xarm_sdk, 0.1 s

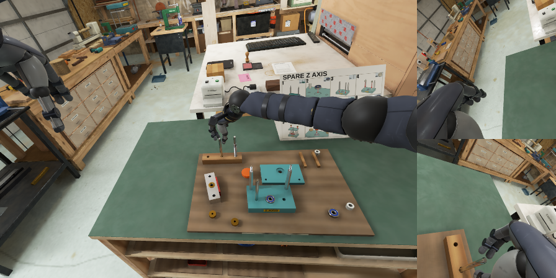R 726 -144 143, 0 0 -100, 97 24 0, 24, tips 15 26 124, 24 65 126, 6 65 126, -10 40 66, -22 39 60. L 584 221 497, 0 0 -100, -100 0 0, 96, tips 15 12 123, 21 -106 124, 4 -106 125, -13 -107 122, -28 -104 102. Base. Camera 188 97 646, 72 -26 -64, -44 -89 -13
right.set_servo_cartesian([726.0, -144.1, 143.2, -179.8, -0.2, 103.9])
right.set_gripper_position(215)
right.move_thumb(15.2, 25.9, 124.4)
right.move_index(23.8, 64.9, 125.7)
right.move_middle(6.3, 65.4, 125.7)
right.move_ring(-9.7, 40.4, 66.2)
right.move_little(-21.5, 38.9, 59.5)
left.set_servo_cartesian([583.6, 221.3, 497.0, 180.0, 0.0, -90.0])
left.set_gripper_position(850)
left.move_thumb(15.1, 12.0, 123.1)
left.move_index(21.1, -105.7, 124.2)
left.move_middle(4.0, -106.2, 125.3)
left.move_ring(-12.5, -106.9, 121.5)
left.move_little(-28.1, -104.4, 102.2)
base.move(0.0, 0.0, 0.0)

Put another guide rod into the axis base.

right.set_servo_cartesian([726.3, -144.0, 134.0, -179.9, -0.1, 103.9])
right.set_gripper_position(138)
right.move_thumb(15.2, 29.9, 124.4)
right.move_index(23.8, 58.9, 125.7)
right.move_middle(6.3, 59.4, 125.7)
right.move_ring(-9.8, 40.2, 65.7)
right.move_little(-21.2, 38.5, 59.3)
left.set_servo_cartesian([583.6, 221.4, 497.0, 180.0, 0.0, -90.0])
base.move(0.1, 0.0, 0.0)
